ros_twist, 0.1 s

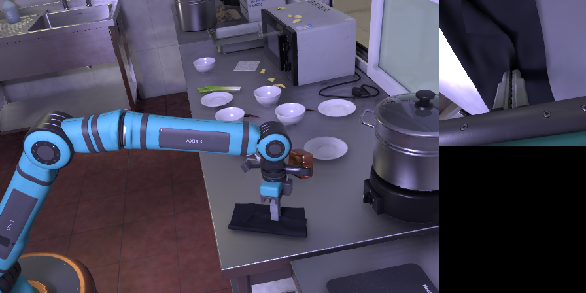R 801 520 15, 3 -11 -99, -28 95 -11, 2. Camera 1291 -221 800, -56 64 -52, 79 60 -13

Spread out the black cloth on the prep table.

twist: {linear: {x: 0.000, y: 0.007, z: 0.046}, angular: {x: -0.35, y: -0.14, z: 0.09}}
gripper: {position: 0.000}
